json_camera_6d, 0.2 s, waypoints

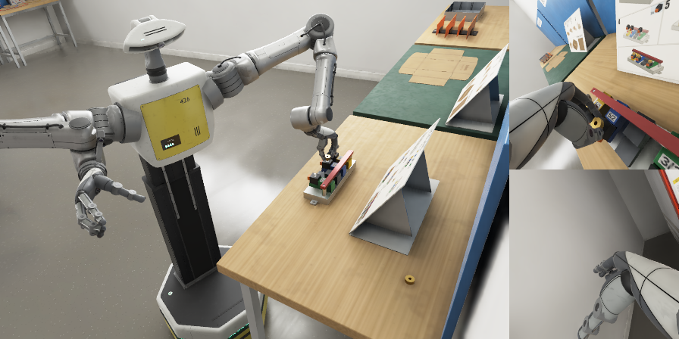R -293 86 820, 87 43 -24, -43 41 -80, 104, tips 9 -10 133, 25 112 135, 7 113 135, -11 113 131. L 287 -55 1475, 10 81 58, -81 41 -43, 17, tips 16 -34 134, 26 -67 135, 7 -68 135, -11 -47 60. Base. Camera 935, -11 -81 -57
{"right": {"position": [-0.293, 0.086, 0.820], "rotation": [0.245, -0.802, -0.544, -0.426, 0.415, -0.804], "gripper": 0.104, "thumb": [0.009, -0.010, 0.133], "index": [0.025, 0.112, 0.135], "middle": [0.007, 0.113, 0.135], "ring": [-0.011, 0.113, 0.131]}, "left": {"position": [0.287, -0.055, 1.475], "rotation": [0.583, 0.426, -0.692, -0.807, 0.405, -0.430], "gripper": 0.017, "thumb": [0.016, -0.034, 0.134], "index": [0.026, -0.067, 0.135], "middle": [0.007, -0.068, 0.135], "ring": [-0.011, -0.047, 0.060]}, "base": [0.000, 0.000, 0.000]}

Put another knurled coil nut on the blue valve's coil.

{"right": {"position": [-0.293, 0.087, 0.820], "rotation": [0.245, -0.802, -0.544, -0.426, 0.415, -0.804], "gripper": 0.104, "thumb": [0.009, -0.010, 0.133], "index": [0.025, 0.112, 0.135], "middle": [0.007, 0.113, 0.135], "ring": [-0.011, 0.113, 0.131]}, "left": {"position": [0.287, -0.051, 1.477], "rotation": [0.582, 0.426, -0.692, -0.807, 0.405, -0.430], "gripper": 0.002, "thumb": [0.015, -0.054, 0.128], "index": [0.024, -0.058, 0.133], "middle": [0.007, -0.058, 0.131], "ring": [-0.011, -0.047, 0.060]}, "base": [0.000, 0.000, 0.000]}
